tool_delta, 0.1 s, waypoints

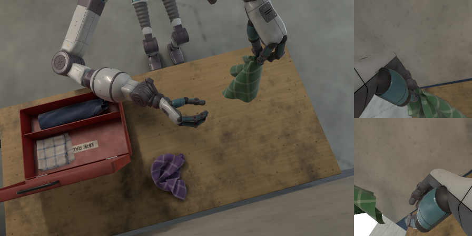R 62 989 342, 99 3 16, 17 -9 -98, 26, tips 22 35 154, 30 81 155, 6 81 154. L 216 675 386, 13 98 -17, -60 22 77, 0, tips 21 -47 154, 30 -64 155, 5 -61 154. Base. Camera 2020, -3 96 29, 100 4 0

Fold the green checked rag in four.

R500499502500500500501t500500500 L499500499500500501500t505463484i498524489m502509495 B500500500
